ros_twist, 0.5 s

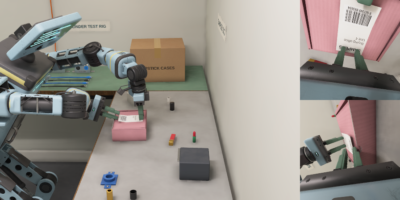R 528 3 78, 93 4 -37, -37 -1 -93, 16. L 644 10 73, 6 0 -100, -4 100 0, 28. Base. Camera 794 -1712 818, -6 93 -36, 100 5 -2

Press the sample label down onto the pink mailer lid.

right_twist: {linear: {x: -0.039, y: -0.127, z: 0.056}, angular: {x: -0.01, y: 0.23, z: 0.00}}
right_gripper: {position: 0.030}
left_twist: {linear: {x: -0.014, y: -0.001, z: 0.016}, angular: {x: 0.00, y: 0.00, z: 0.00}}
left_gripper: {position: 0.028}
cmd_vel: {linear: {x: 0.000, y: 0.000}, angular: {z: 0.000}}
